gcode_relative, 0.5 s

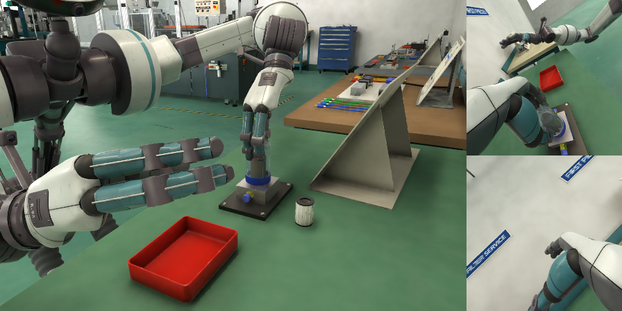R 755 -131 251, 41 91 5, 82 -40 40, 119, tips 21 -13 152, 30 130 154, 6 130 155. L 569 218 126, -1 -1 -100, -42 91 0, 47, tips 20 -24 153, 34 -91 155, 9 -90 154. Camera 1020 -345 393, -64 68 -37, 73 68 -2

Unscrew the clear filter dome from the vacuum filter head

T1 G91 G1 X0.0 Y-0.2 Z0.0
T2 G91 G1 X-0.2 Y0.4 Z-0.7 A0.3 B0.0 C37.1 S31.5
